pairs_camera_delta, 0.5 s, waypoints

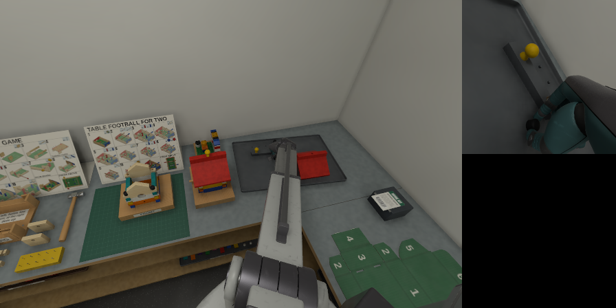R 252 18 1221, 24 60 76, -36 -67 64, 0, tips 14 33 122, 16 62 122, 6 35 84, -8 30 75, -17 31 67. Base. Head -36 46. Camera 912, 0 -69 -72

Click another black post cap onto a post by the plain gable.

position x=+1 y=-7 z=-6 rotation rx=+0.1 ry=+0.0 rz=+0.0 thumb thumb_x=+1 thumb_y=+6 thumb_z=-2 index index_x=+0 index_y=-3 index_z=-1 middle middle_x=+0 middle_y=-2 middle_z=-5 ring ring_x=+0 ring_y=-2 ring_z=-6 little little_x=+1 little_y=-1 little_z=-4 | base forward=+0 left=+0 turn_left=+0.0 | head pan=+0.1 tilt=+0.1
